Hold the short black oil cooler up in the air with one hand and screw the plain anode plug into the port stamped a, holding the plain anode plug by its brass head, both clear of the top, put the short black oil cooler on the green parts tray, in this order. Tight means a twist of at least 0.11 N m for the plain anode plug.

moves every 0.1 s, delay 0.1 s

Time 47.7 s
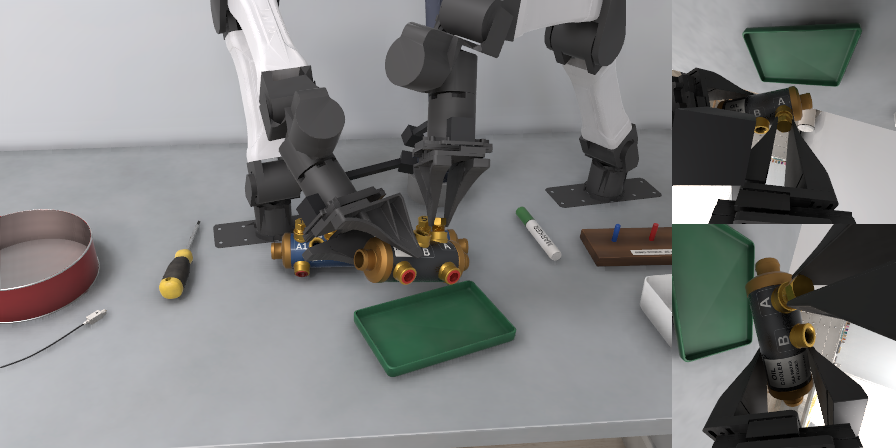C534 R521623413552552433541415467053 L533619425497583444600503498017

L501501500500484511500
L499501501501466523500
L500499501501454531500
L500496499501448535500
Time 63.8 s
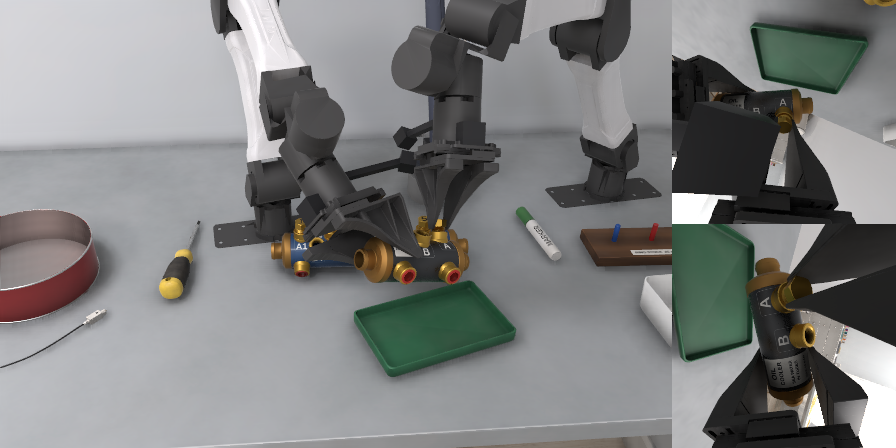C534 R522623413553552433541415467053 L533620424496583444599512511017

L501499499500495503500
L500500500501476516500
L499499501501460527500
L500497500501450534500
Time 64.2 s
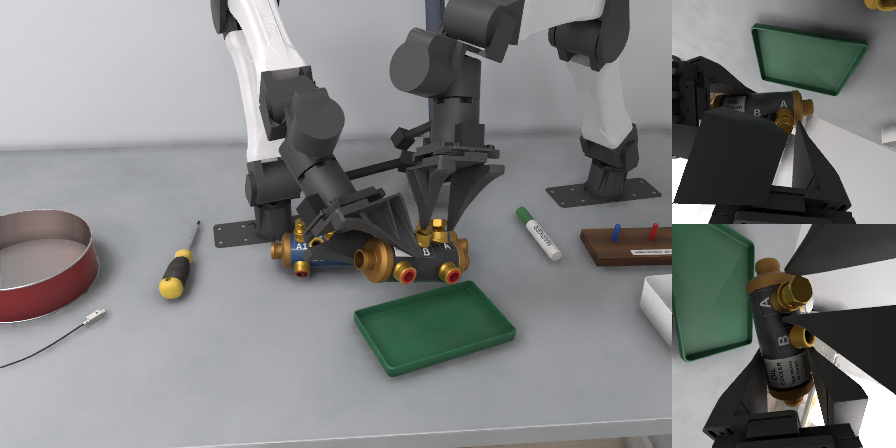C534 R522623413553552433541415467053 L533621424497583444595519524034

L500496500501448535492
L501497500501459528500
L502498499500472519474
L502499499500485510500
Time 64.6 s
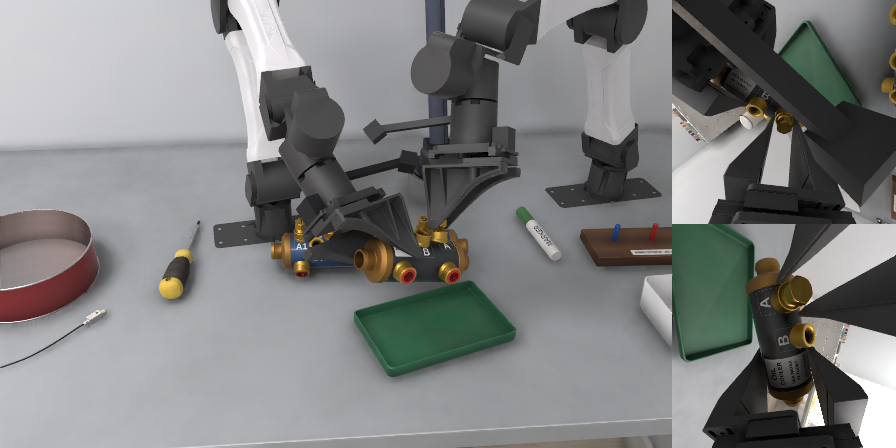C534 R522623413553552433541415467053 L532620425497583444549550571017

L502498498500496503500
L502498499499513491500
L500497500498527482500
L500497500499532479500
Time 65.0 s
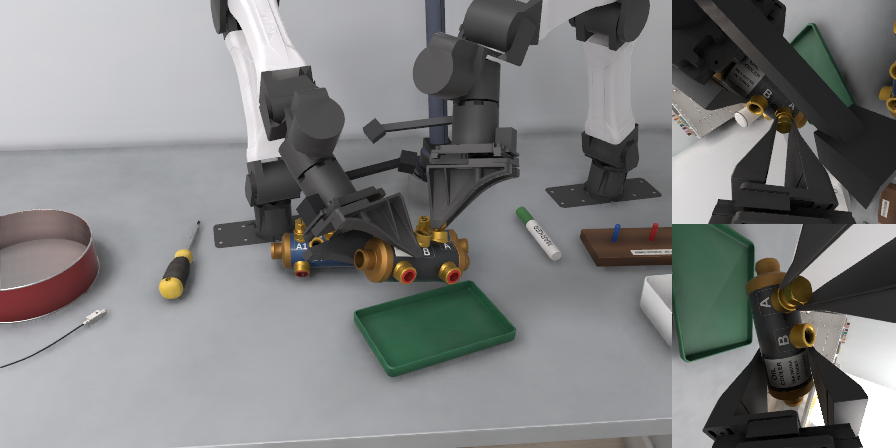C534 R522623413553552433541415467053 L533621424497583444555548568017

L500498500499530480500
L500498500499525484500
L501498498499521487500
L500498499499514491500
